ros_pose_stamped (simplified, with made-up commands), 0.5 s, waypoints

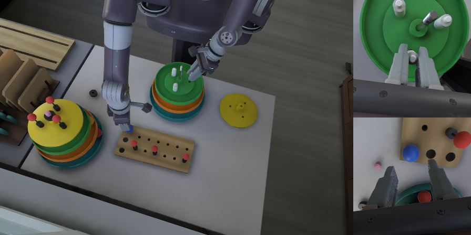R 512 -209 108, -1 0 -100, 97 25 -1, 48. L 298 7 174, 13 -40 -91, -94 -33 1, 17. Base. Camera 837 -24 887, -44 0 -90, -16 98 8
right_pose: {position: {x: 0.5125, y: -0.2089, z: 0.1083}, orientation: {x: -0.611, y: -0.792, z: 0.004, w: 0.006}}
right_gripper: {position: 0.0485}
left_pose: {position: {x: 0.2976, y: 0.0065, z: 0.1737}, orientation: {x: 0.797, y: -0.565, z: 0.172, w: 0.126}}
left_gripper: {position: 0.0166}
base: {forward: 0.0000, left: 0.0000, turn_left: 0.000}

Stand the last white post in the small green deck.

right_pose: {position: {x: 0.5113, y: -0.2080, z: 0.1094}, orientation: {x: -0.611, y: -0.792, z: 0.004, w: 0.005}}
left_pose: {position: {x: 0.2979, y: 0.0046, z: 0.1677}, orientation: {x: 0.797, y: -0.564, z: 0.176, w: 0.126}}
left_gripper: {position: 0.0095}
base: {forward: 0.0002, left: -0.0002, turn_left: 0.000}
